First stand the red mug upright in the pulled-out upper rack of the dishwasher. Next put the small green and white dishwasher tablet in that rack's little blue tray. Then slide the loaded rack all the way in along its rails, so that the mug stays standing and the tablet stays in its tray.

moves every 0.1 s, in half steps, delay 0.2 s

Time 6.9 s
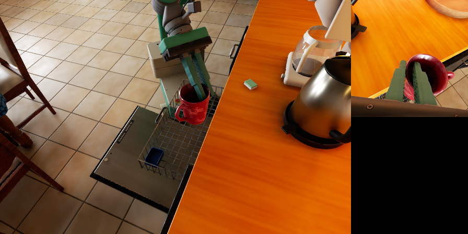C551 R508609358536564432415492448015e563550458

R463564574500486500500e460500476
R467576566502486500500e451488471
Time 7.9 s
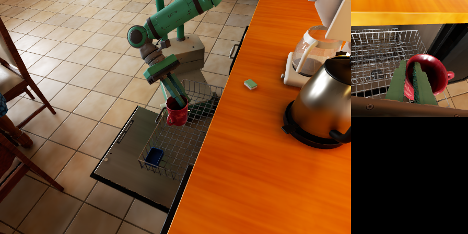C551 R495653387554564445433492426015e539562446

R500604502500490500500
R500602502500492502500
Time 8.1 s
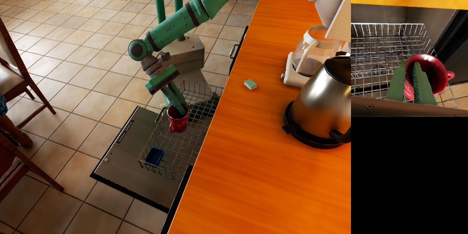C551 R495664388556564448437492423015e536570446

R500596502
R500586502
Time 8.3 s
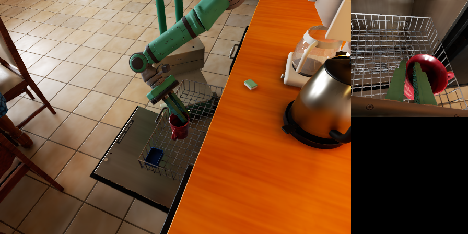C551 R495676388559564451441493420015e531579446

R498566500
R498546500
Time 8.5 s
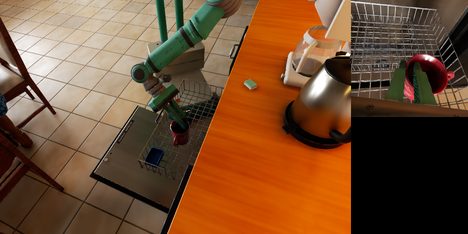C551 R495687388560564452442493419015e528586447

R498532500
R500522500e495522507
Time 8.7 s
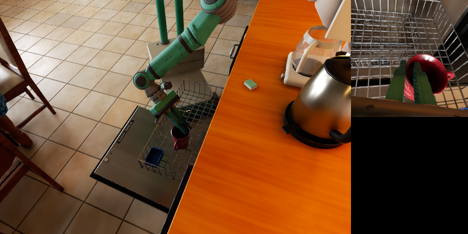C551 R495695388560564452442493419015e525591448

R500510500
R500502500
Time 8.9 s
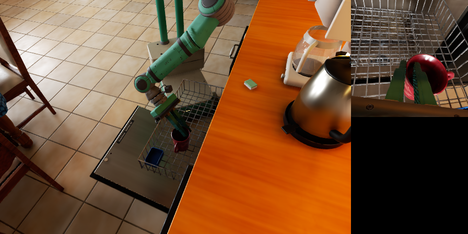C551 R495699388559564452442493419015e524593449

R500502500500500500500
hold
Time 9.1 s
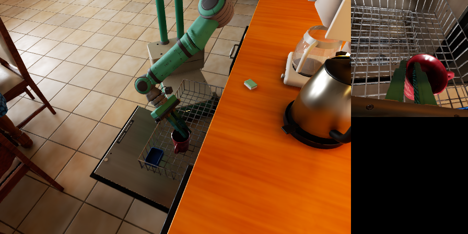C551 R495701388559564451442492419015e524595450

R500498500500500500500
hold
hold
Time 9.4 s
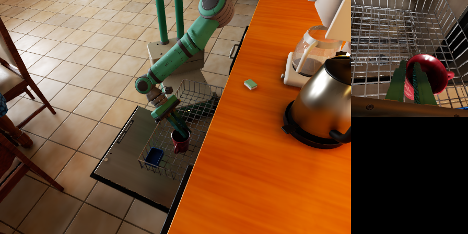C551 R495701389559564451442491419015e524595450

hold
R500500500500500500526
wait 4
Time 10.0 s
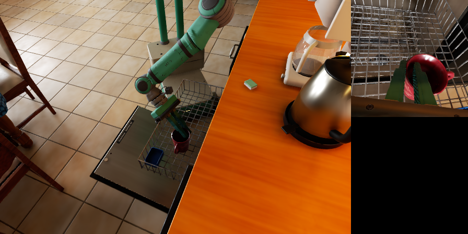C551 R495701388559564451442492419015e524594450

hold
R500498500
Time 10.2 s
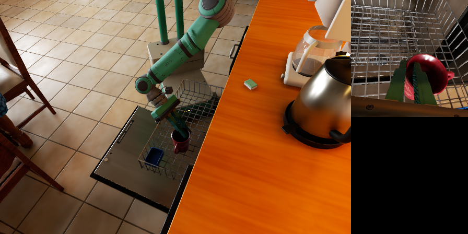C551 R495701388559564451442492419029e524595450

R498486502
R495466505500500498500
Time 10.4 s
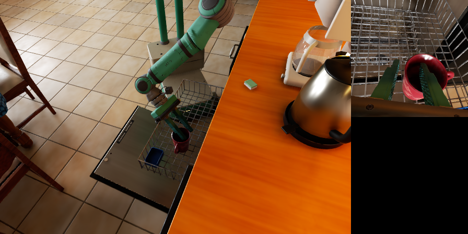C551 R495701388559564451442492419041e524595450

R487440508
R483418511
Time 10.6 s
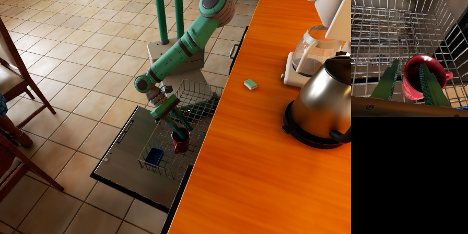C551 R495698389559564451442492419041e524594449

R487404510505502503500
R493398509509504505503e544432493
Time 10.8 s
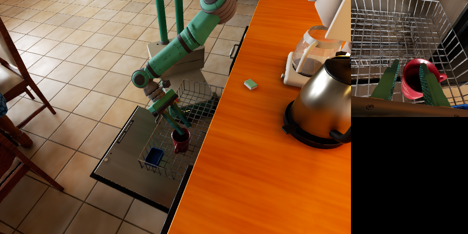C551 R493690390559564451442492419041e525590448

R499394508513508508500e557426500
R505396507516510512500e566418506
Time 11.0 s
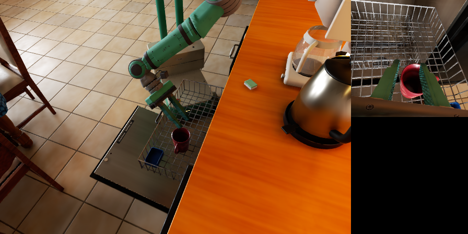C551 R491680391557566451441493420041e528583446

R511394508518512513500e571416514
R513396506520514513503e570418522
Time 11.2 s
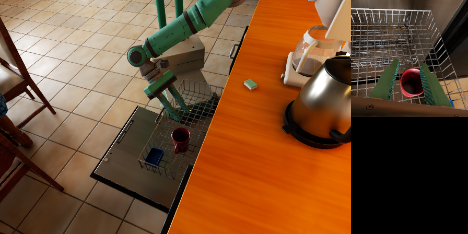C551 R492668392553571453438495422044e535574446

R519400503520514513500e571420528
R527402506520514513500e572424538
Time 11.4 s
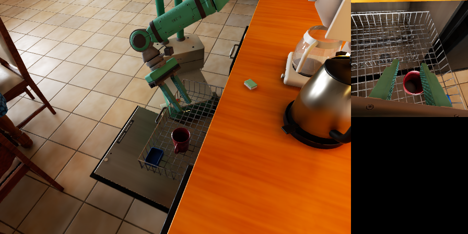C551 R493656393547576456434497425047e543565448

R544408508518514513500
R561416505518512513503
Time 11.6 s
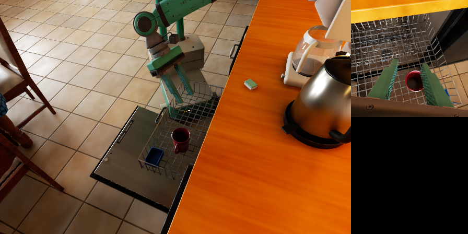C551 R495645393540582459430499429047e551556451

R580430504520512515500
R590444505520514515500
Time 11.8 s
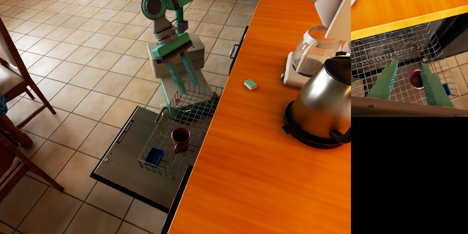C551 R501635394534586463426500433050e559548456

R596460506518514513500e578482575
R598474505518512513504e567496571
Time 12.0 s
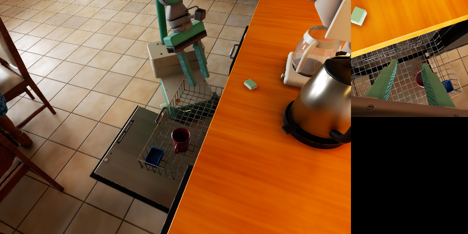C551 R510628395527591468423501436050e569542464

R604488504520512513500e559504566
R604496504520514513500
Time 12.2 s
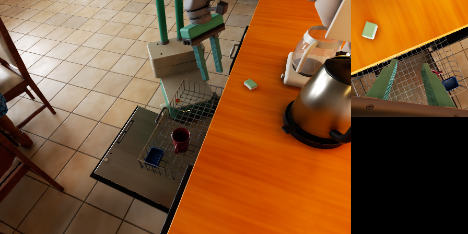C551 R521624396521594473419501441054e578539472

R598506505518514511500
R587508503516512510500
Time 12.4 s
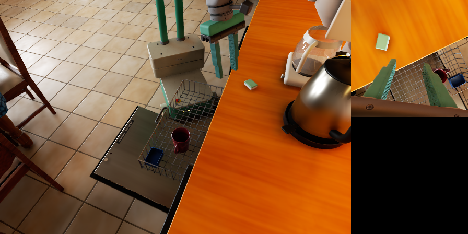C551 R532623396515597480417501445054e585539480

R568508506511508508500
R545506503507506507503
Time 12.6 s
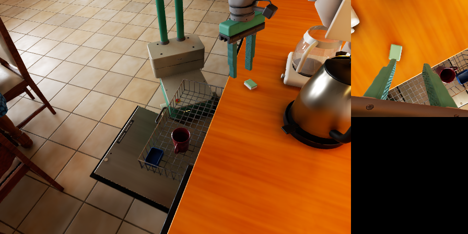C551 R543623396509599486414501449054e589541485

R522502501
R508500501
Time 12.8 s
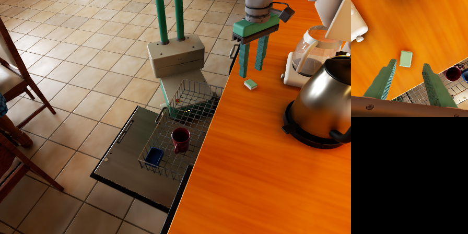C551 R550624397505599490412500452055e592543488

hold
hold
